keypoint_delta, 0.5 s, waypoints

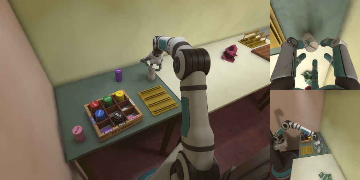R 139 659 900, -4 93 37, 50 -30 81, 60, tips 0 -38 147, 36 -12 146, 22 31 146, -23 31 146, -36 -12 147. Base. Camera 786, 1 71 70, 100 -1 0

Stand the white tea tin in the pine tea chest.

R500540501498501496503499503t500502500i499500500m501500500r501499500l502500500 B500500500
